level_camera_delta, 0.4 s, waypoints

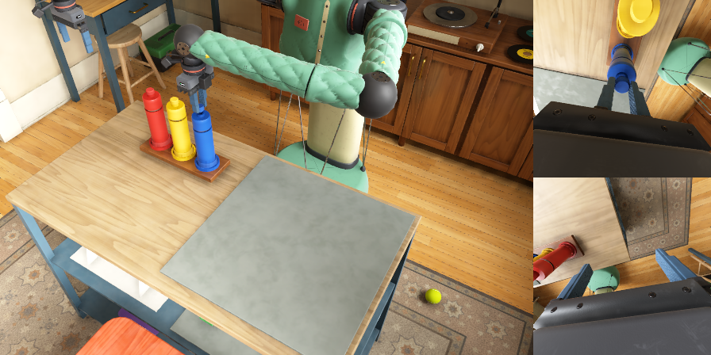R -622 754 1376, 0 100 0, -80 0 60, 110. L -208 821 1125, 0 100 0, 53 0 85, 25. Base. Camera 1080, -1 71 71, 100 1 0

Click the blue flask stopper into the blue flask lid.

R500500500500500500500 L500516500500501501490 B500500500
